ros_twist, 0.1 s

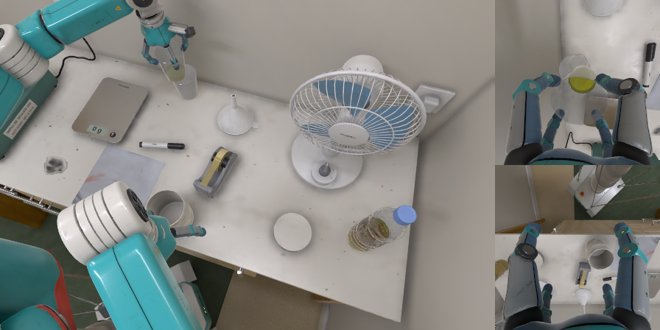R 350 58 1141, 0 0 -100, 0 100 0, 126, tips 0 -73 123, 72 0 123, 0 72 123, -72 0 123. L 529 564 1059, 9 10 -99, 4 -99 -10, 70, tips 0 44 123, 40 0 123, 0 -39 123, -41 0 123. Camera 453 -73 1660, 18 37 -91, 89 -45 -1

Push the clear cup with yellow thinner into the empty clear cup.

right_twist: {linear: {x: 0.000, y: 0.000, z: 0.000}, angular: {x: 0.00, y: 0.00, z: 0.00}}
right_gripper: {position: 0.126}
right_thumb: {thumb_x: 0.000, thumb_y: 0.000, thumb_z: 0.000}
right_index: {index_x: 0.000, index_y: 0.000, index_z: 0.000}
right_middle: {middle_x: 0.000, middle_y: 0.000, middle_z: 0.000}
right_ring: {ring_x: 0.000, ring_y: 0.000, ring_z: 0.000}
left_twist: {linear: {x: 0.063, y: 0.026, z: -0.003}, angular: {x: 0.00, y: 0.00, z: 0.00}}
left_gripper: {position: 0.055}
left_thumb: {thumb_x: 0.000, thumb_y: 0.000, thumb_z: 0.000}
left_index: {index_x: 0.000, index_y: 0.000, index_z: 0.000}
left_middle: {middle_x: 0.000, middle_y: 0.000, middle_z: 0.000}
left_ring: {ring_x: 0.000, ring_y: 0.000, ring_z: 0.000}
